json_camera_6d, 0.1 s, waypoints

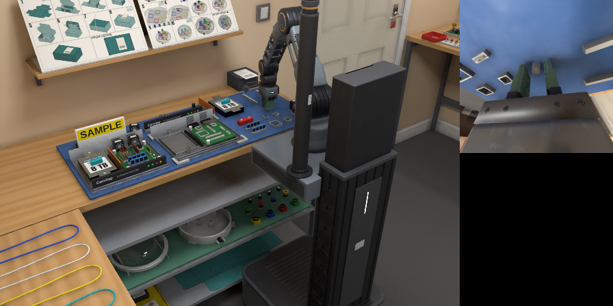R 172 -214 2099, 3 85 52, -31 -49 82, 28. Base. Camera 1810, -2 -85 -52
{"arm": {"position": [0.172, -0.214, 2.099], "rotation": [-0.951, 0.181, -0.250, -0.307, -0.489, 0.816], "gripper": 0.028}, "base": [0.000, 0.000, 0.000]}

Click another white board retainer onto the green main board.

{"arm": {"position": [0.172, -0.209, 2.102], "rotation": [-0.950, 0.185, -0.253, -0.312, -0.490, 0.814], "gripper": 0.028}, "base": [0.000, 0.000, -0.001]}
